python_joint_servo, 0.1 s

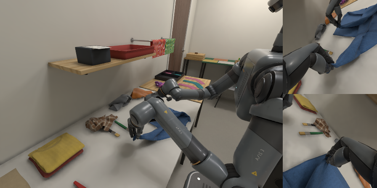R joints 28 19 -51 104 3 -72 41, 559 36 858, 14 0 -99, 92 38 13, 0, tips 14 38 124, 24 51 125, 6 51 126, -13 48 121. L joints 0 23 3 122 44 -88 -25, 493 270 860, -1 0 -100, -77 64 1, 0, tips 14 -36 124, 24 -50 125, 6 -53 126, -13 -47 121. Torso joints 644. Base. Camera 232 672 1317, 47 -77 -43, -85 -53 2
right.servo_j([0.487, 0.325, -0.882, 1.817, 0.059, -1.253, 0.717])
right.gripper.move(0.000)
right.move_thumb(0.014, 0.038, 0.124)
right.move_index(0.024, 0.051, 0.125)
right.move_middle(0.006, 0.051, 0.126)
right.move_ring(-0.013, 0.048, 0.121)
left.servo_j([0.004, 0.395, 0.061, 2.124, 0.762, -1.536, -0.437])
left.gripper.move(0.000)
left.move_thumb(0.014, -0.036, 0.124)
left.move_index(0.024, -0.050, 0.125)
left.move_middle(0.006, -0.053, 0.126)
left.move_ring(-0.013, -0.047, 0.121)
torso.move(0.644)
base.move(0.000, 0.000, 0.000)

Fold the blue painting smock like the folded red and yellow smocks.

right.servo_j([0.437, 0.367, -0.863, 1.831, -0.031, -1.195, 0.762])
right.move_thumb(0.024, 0.080, 0.100)
right.move_index(0.022, 0.026, 0.111)
right.move_middle(0.006, 0.036, 0.117)
left.move_thumb(0.023, -0.078, 0.100)
left.move_index(0.022, -0.025, 0.111)
left.move_middle(0.006, -0.037, 0.118)
left.move_ring(-0.012, -0.047, 0.121)
